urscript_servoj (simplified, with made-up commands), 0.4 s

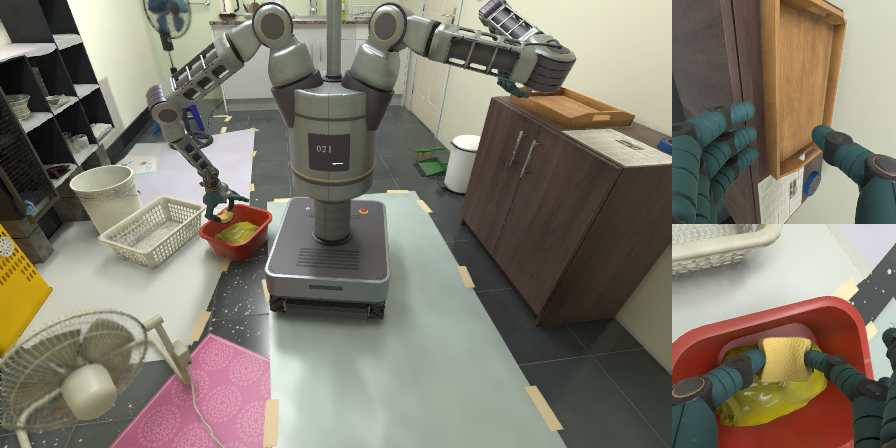R joints 78 97 -35 78 152 15 -3, -234 -638 191, -34 -8 -94, -81 54 25, 56, tips 0 -42 232, 37 142 223, 0 42 235, -37 150 218. L joints 63 82 -109 132 -43 -102 -81, -267 815 936, -14 69 -71, -15 69 71, 79, tips 0 55 232, 37 -52 235, 0 -52 234, -37 -52 234. Torso joints 9. Camera 1314 109 1287, -81 -6 -59, -8 100 1
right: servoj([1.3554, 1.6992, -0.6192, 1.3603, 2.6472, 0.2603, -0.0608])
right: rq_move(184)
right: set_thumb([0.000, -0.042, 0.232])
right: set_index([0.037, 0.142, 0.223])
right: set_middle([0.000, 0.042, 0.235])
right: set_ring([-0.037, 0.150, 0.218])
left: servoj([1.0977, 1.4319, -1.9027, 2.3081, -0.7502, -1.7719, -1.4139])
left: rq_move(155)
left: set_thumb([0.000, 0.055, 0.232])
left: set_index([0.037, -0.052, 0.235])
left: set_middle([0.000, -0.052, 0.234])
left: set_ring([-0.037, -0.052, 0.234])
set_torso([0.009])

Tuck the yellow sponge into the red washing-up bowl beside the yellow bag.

right: servoj([1.3785, 1.8345, -0.6530, 1.1607, 2.5851, 0.1986, 0.0916])
right: rq_move(200)
right: set_thumb([0.000, -0.039, 0.231])
right: set_index([0.037, 0.153, 0.216])
right: set_middle([0.000, 0.038, 0.234])
right: set_ring([-0.037, 0.153, 0.216])
left: set_index([0.037, -0.053, 0.234])
left: set_middle([0.000, -0.053, 0.234])
